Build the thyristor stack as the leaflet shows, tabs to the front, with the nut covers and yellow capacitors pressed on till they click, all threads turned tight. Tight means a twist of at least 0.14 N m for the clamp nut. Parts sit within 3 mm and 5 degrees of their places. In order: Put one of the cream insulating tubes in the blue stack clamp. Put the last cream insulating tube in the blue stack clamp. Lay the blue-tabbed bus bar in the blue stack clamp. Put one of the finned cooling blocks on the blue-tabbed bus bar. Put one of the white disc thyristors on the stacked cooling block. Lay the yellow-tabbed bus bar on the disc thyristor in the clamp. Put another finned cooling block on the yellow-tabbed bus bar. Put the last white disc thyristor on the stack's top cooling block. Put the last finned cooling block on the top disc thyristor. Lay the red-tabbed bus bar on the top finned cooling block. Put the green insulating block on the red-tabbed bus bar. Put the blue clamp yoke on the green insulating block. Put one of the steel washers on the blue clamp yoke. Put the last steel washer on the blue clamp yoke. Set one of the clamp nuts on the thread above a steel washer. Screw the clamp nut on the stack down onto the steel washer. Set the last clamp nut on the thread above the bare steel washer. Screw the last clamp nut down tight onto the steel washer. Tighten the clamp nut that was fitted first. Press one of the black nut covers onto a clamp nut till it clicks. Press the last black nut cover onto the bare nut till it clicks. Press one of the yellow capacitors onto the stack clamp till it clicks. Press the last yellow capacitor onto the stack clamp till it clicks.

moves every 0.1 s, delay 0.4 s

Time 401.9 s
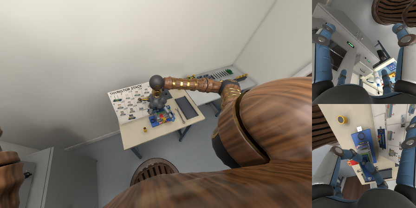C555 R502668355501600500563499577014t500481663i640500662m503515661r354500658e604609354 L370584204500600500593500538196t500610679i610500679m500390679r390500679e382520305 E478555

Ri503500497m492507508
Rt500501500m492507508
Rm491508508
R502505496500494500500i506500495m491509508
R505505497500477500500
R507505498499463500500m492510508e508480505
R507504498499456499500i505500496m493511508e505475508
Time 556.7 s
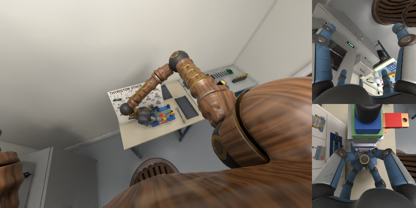C555 R492696350555582518472539412026t500477679i525500678m501523679r478500678e531580374 L370583204500600500593500538196t500610679i610500679m500390679r390500679e383519305 E478555

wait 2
R501499499t500519489i475498486m499471482r523503486
Rt501528482i462498475m499459470r536503475
R501500499t501530480i460498472m499456467r538503471
R501503499m499456466r539502471
R502505499
R502506499
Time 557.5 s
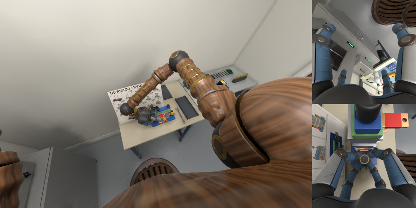C555 R492696350555582518471539412025t500478678i524500677m501523679r479500678e531580374 L370583204500600500593500538196t500610679i610500679m500390679r390500679e383519305 E478555

R502507499
R502509499i461500472m499457468r538500471
R502511500e495506498
R502513500
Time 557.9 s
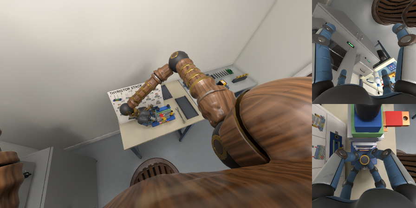C555 R492696350555582518471539412023t500479678i523500677m501522679r480500677e531580374 L370583204500600500593500538196t500610679i610500679m500390679r390500679e383519305 E478555

R501500500500500500500
R502499500
hold
hold
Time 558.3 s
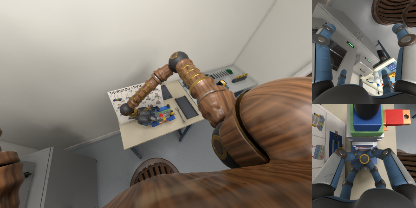C555 R491697351554582518471539412023t500477678i525498677m502520678r481498676e530580375 L370583204500600500593500538196t500610679i610500679m500390679r390500679e382519306 E478555

hold
hold
R502498500
R502497500
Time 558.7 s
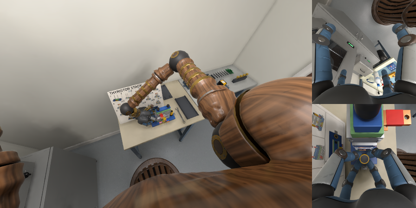C555 R491696350553583518470538412023t500478678i525499677m502521678r480499677e532580374 L370583204500600500593500538196t500610679i610500679m500390679r390500679e383519305 E478555

hold
Ri460500472m499457467r538501471
hold
R501497499
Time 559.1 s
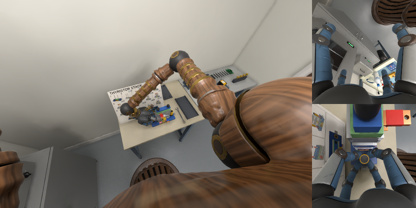C555 R492696350553583518471538412023t500478678i525499677m502521679r480499677e532580375 L370583204500600500593500538196t500610679i610500679m500390679r390500679e383519305 E478555

R501499499500500500500
hold
hold
hold
R501499499500500500500
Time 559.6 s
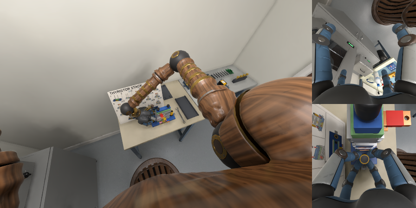C555 R492696350553583518470537412023t500478678i524500677m502521679r480499677e533579375 L370583204500600500593500538196t500610679i610500679m500390679r390500679e383519305 E478555

hold
hold
hold
R501499499500500500500
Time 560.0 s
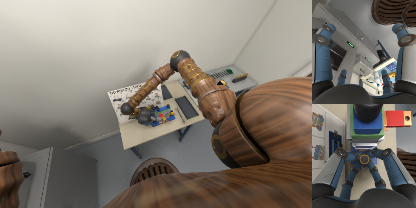C555 R492696350552583517470537412023t500478678i524500677m502521679r480499677e533579375 L370583204500600500593500538196t500610679i610500679m500390679r390500679e383519305 E478555

hold
hold
hold
hold
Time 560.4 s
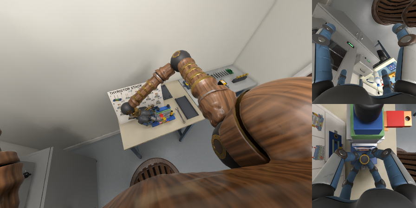C555 R492696350552584517470536412023t500478678i524500677m502521679r480499677e534579375 L370583204500600500593500538196t500610679i610500679m500390679r390500679e383519305 E478555

Rt500517491i476499487m499474484r523501486
Rt500502499i497500499m500497499r502500499
Rt500499500i501500500m500501500r499500500
Rt500499500i501500500m500501500r498500500
Rt500499499i501500499m500502499r498501499
Rt500499499i501500499m500502499r498501499
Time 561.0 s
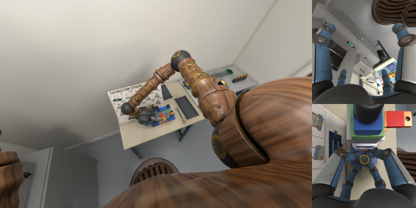C555 R492696350552584517470536412024t500477679i525499678m502521679r480499677e534579375 L370583204500600500593500538196t500610679i610500679m500390679r390500679e382519305 E478555

Rt500493500i507500500m499511500r492501501
Rt500492500i509501501m499509501r491501502
Rt500494500i506501501m499507500
Rt500498500i501500501m499502500r496500501
Ri498500500
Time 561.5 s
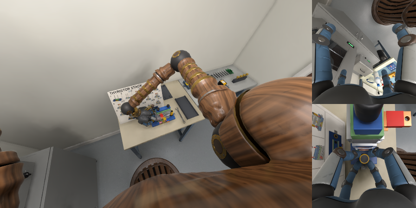C555 R492696350552584517470536412034t500473678i529499678m502526678r475499677e533579375 L370583204500600500593500538196t500610679i610500679m500390679r390500679e383519305 E478555

hold
hold
R494487497501500497500i499500500r499500500
R486474495
R480464493
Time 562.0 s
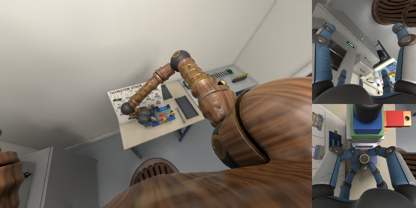C555 R492696350552584517470536412046t500467679i534500679m500532679r468500679e533579375 L370583204500600500593500538196t500610679i610500679m500390679r390500679e383519305 E478555

R477459492e482480498
R476457491e480478497
R477457491e483479497
R478457491500500499500e484478497
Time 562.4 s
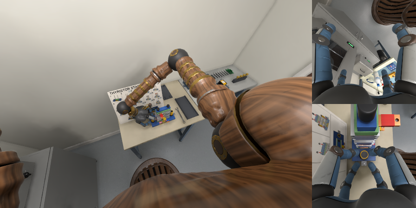C555 R486687348554582518471538412046t500467679i533500679m500532679r467500679e529575375 L370583204500600500593500538196t500610679i610500679m500390679r390500679e383519305 E478555

R478458492e482476495
R482463494e479467493
R487471495500500500500e483467493
R493484496
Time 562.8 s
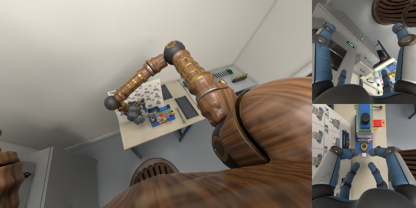C555 R476668345554582518471538412046t500467679i533500679m500532679r467500679e522565374 L370583204500600500593500538196t500610679i610500679m500390679r390500679e383519305 E478555

hold
hold
hold
hold
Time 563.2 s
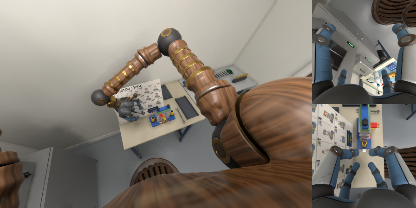C555 R469656343554582518472539412046t500467679i533500679m500532679r467500679e516553371 L370583204500600500593500538196t500610679i610500679m500390679r390500679e383519306 E478555

hold
hold
hold
hold
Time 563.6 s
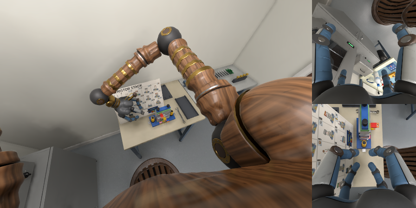C555 R469656343554582518471538412046t500467679i533500679m500532679r467500679e515553371 L370583204500600500593500538196t500610679i610500679m500390679r390500679e383519305 E478555

hold
hold
hold
hold
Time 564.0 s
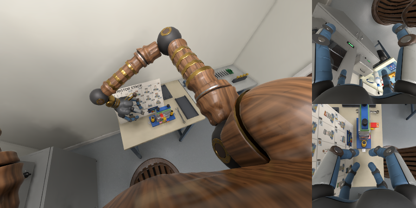C555 R469656343554582518472538412046t500467679i533500679m500532679r467500679e516553371 L370583204500600500593500538196t500610679i610500679m500390679r390500679e383519305 E478555

hold
hold
hold
hold
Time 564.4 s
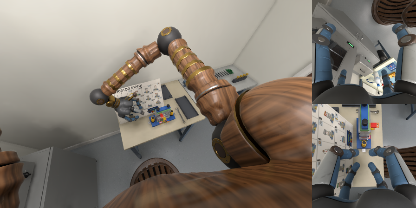C555 R469656343554582518471538412046t500467679i533500679m500532679r467500679e515553371 L370583204500600500593500538196t500610679i610500679m500390679r390500679e383519305 E478555

hold
hold
hold
hold
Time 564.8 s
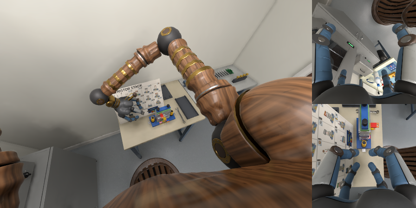C555 R469656343554582518471538412046t500467679i533500679m500532679r467500679e515553371 L370583204500600500593500538196t500610679i610500679m500390679r390500679e383519305 E478555

done
